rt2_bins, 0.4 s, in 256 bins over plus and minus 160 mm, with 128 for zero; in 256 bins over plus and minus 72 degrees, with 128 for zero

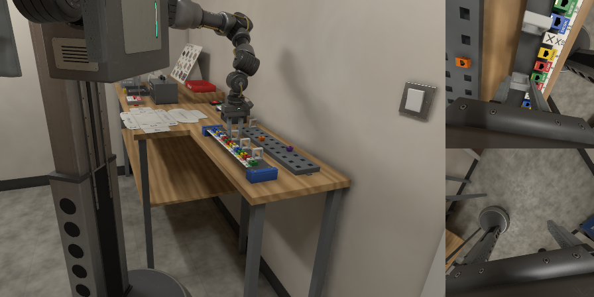R 330 -559 448, 0 0 -100, 0 -100 0, 110. L 331 369 71, 0 0 -100, -82 -58 0, 37. Base. Camera 558 -823 479, -21 91 -37, 97 24 3

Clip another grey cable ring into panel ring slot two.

0 128 128 128 128 128 128 0 128 128 127 128 128 128 146 128 128 128
